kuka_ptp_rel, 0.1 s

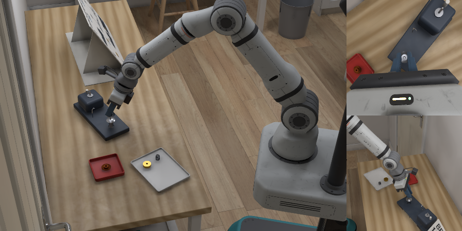R joints 0 34 100 0 22 0, 700 0 89, 41 0 -91, 0 -100 0, 15. Torso joints 437. Camera 166 1500 1356, 16 -76 -63, -98 -21 1

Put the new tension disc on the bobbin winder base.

PTP_REL {A1 0.00, A2 0.30, A3 0.09, A4 0.01, A5 -0.39, A6 0.00}
GRIP(8.6)
